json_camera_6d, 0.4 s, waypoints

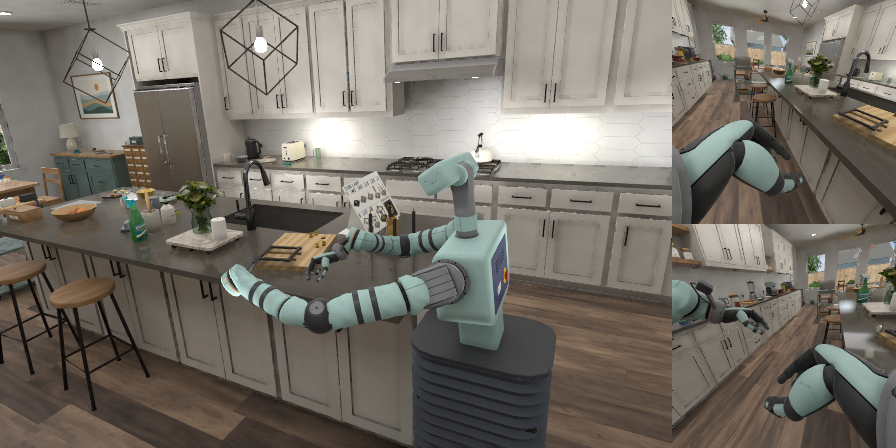R -76 185 1482, -32 84 -45, -89 -9 45, 12, tips 13 22 104, 13 56 105, 5 37 62. L -301 209 1457, 39 38 84, 89 9 -45, 12, tips 13 -22 105, 13 -57 105, 5 -36 63. Base. Camera 786, -6 -95 -31
{"right": {"position": [-0.076, 0.185, 1.482], "rotation": [-0.337, -0.541, -0.770, -0.886, -0.094, 0.453], "gripper": 0.012, "thumb": [0.013, 0.022, 0.104], "index": [0.013, 0.056, 0.105], "middle": [0.005, 0.037, 0.062]}, "left": {"position": [-0.301, 0.209, 1.457], "rotation": [0.248, -0.922, 0.298, 0.886, 0.092, -0.454], "gripper": 0.012, "thumb": [0.013, -0.022, 0.105], "index": [0.013, -0.057, 0.105], "middle": [0.005, -0.036, 0.063]}, "base": [0.000, 0.000, 0.000]}

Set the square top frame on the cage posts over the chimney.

{"right": {"position": [-0.075, 0.184, 1.485], "rotation": [-0.337, -0.541, -0.771, -0.886, -0.094, 0.453], "gripper": 0.012, "thumb": [0.013, 0.022, 0.105], "index": [0.013, 0.056, 0.105], "middle": [0.005, 0.037, 0.062]}, "left": {"position": [-0.300, 0.208, 1.460], "rotation": [0.249, -0.921, 0.299, 0.886, 0.092, -0.454], "gripper": 0.012, "thumb": [0.013, -0.022, 0.105], "index": [0.013, -0.057, 0.106], "middle": [0.005, -0.036, 0.063]}, "base": [-0.007, 0.023, -0.033]}
